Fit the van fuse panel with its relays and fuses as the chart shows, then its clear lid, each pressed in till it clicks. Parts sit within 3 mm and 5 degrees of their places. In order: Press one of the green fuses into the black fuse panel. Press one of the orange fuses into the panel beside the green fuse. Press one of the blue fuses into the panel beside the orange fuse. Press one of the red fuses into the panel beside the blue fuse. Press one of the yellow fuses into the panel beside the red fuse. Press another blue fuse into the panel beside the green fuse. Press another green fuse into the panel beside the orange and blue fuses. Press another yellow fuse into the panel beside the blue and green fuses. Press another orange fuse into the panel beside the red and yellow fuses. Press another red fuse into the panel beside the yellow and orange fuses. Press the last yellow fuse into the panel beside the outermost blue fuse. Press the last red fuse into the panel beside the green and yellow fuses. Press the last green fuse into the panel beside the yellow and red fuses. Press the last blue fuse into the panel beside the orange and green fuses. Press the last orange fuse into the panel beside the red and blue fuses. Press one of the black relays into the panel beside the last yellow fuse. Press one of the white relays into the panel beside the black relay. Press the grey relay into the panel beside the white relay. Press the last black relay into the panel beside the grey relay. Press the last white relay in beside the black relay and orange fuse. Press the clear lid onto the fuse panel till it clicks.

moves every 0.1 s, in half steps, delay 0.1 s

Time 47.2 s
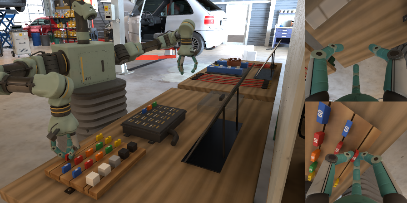C520 R431606418500600500412500548002t500487645i505505645m495506644e361542426 L548572582500600500452500412071t500543646i537478646m463478646e526534645

R500442503
R504420510t500535472
R522410534
R541414561
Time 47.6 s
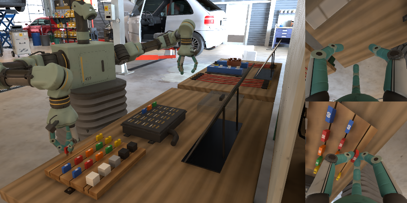C520 R432596419500600500412500548002t500487645i505505645m496506644e361538426 L548572582500600500452500412071t500543646i537478646m463478646e526534645

R560436589
R573458608
R580478618
R582488622
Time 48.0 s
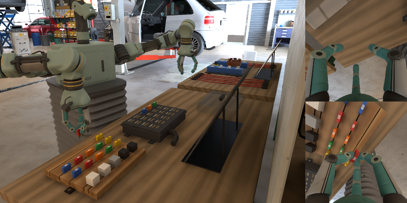C520 R443588433500600500412500548002t500487645i505505645m496506644e372533426 L548572582500600500452500412071t500543646i537478646m463478646e526534645

R582494622500500500500
R583496623
R583496623
R583496623
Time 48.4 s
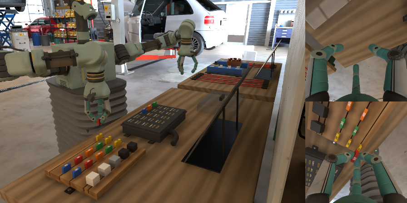C520 R456588451500600499412500548002t500487645i505505645m496506644e390532427 L548572582500600500452500412071t500543646i537478646m463478646e526534645

R583496623
R583494623
R583494623
R583496621
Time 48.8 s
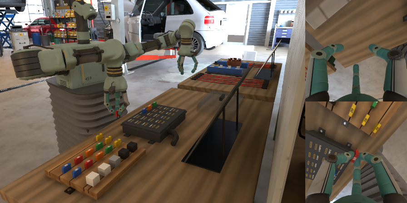C520 R470587470500600499412500548002t500487645i505505645m496506644e411532432 L548572582500600500452500412071t500543646i537478646m463478646e526534645

R577500615
R570508605
R555522584
R538536561
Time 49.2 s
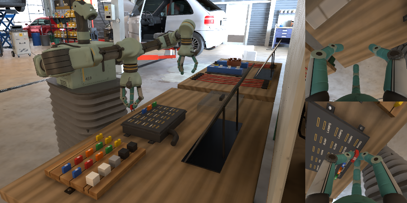C520 R482588487500600500412500548002t500487645i505506645m496506644e428532441 L548572582500600500452500412071t500543646i537478646m463478646e526534645

R521542535
R508536517
R501524504
hold
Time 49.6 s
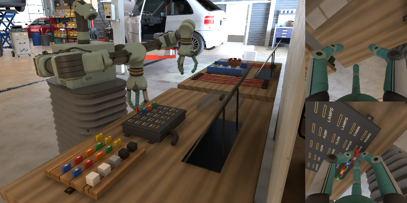C520 R485594491500600500412500548002t500487645i505506645m496506644e433537444 L548572582500600500452500412071t500543646i537478646m463478646e526534645

hold
hold
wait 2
R496500501
R494502500
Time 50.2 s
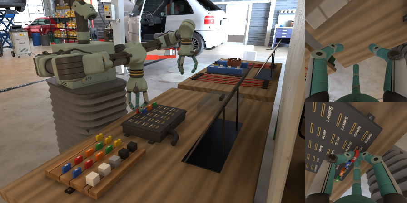C520 R485595491500600500412500548002t500487645i505506645m496506644e433537444 L548572582500600500452500412071t500543646i537478646m463478646e526534645

R494506500500502500500
R496508499
R496510499
R497512500
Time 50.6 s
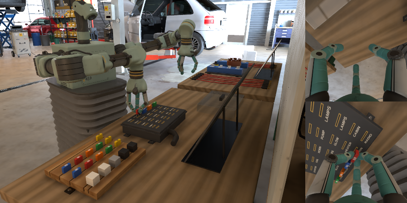C520 R484596491500600500413500549002t500487645i505506645m496506644e433538443 L548572582500600500452500412071t500543646i537478646m463478646e526534645

R497512500
R497514500
R497514500
R497516500
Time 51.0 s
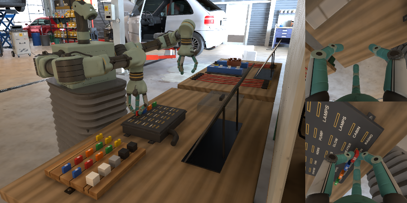C520 R484598491500600500413500549002t500488645i505506645m496506644e433539443 L548572582500600500452500412071t500543646i537478646m463478646e526534645

R497518500
R497518500
R496520499
R496522499t500535473
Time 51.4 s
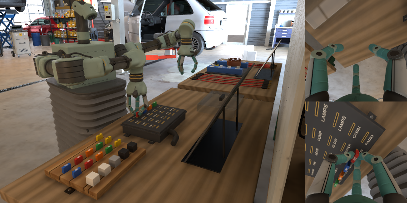C520 R484599491500600500413500549002t500488644i505506645m496506644e433540443 L548572582500600500452500412071t500543646i537478646m463478646e526534645

R496524499
hold
hold
hold
hold
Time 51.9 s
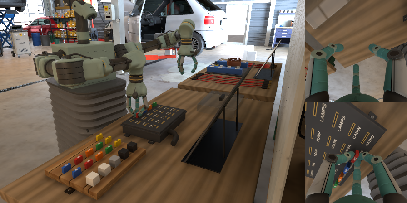C520 R484601491501600500413501549002t500488644i505506645m496506644e433541443 L548572582500600500452500412071t500543646i537478646m463478646e526534645

R497506500t500520488i477485480m522485481
R497500500t500499500i499500500m501500500
R497498500t500499500i501500500m499500500
Rt500498500i502501500m498501500
R496496499t500498499m498501499
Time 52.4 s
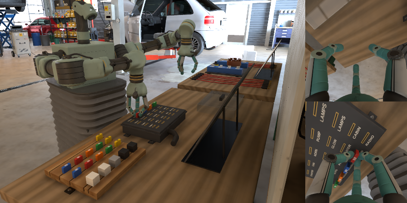C520 R484601491500600500413500549007t500485645i507507646m494508645e433541443 L548572582500600500452500412071t500543646i537478646m463478646e526534645

R496492499i501500499
R497482500t500499500
R496468499
R486452489
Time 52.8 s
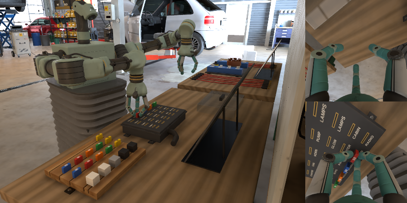C520 R484599491500600500413500549010t500483644i508508645m492508644e433540443 L548572582500600500452500412071t500543646i537478646m463478646e526534645

R472442472t500501500i501501500m499500500
R448452442i505502501m495502501
R425470416t500499501i507502501m493502502
R410488398500498500500t500497501i507501501m493501502
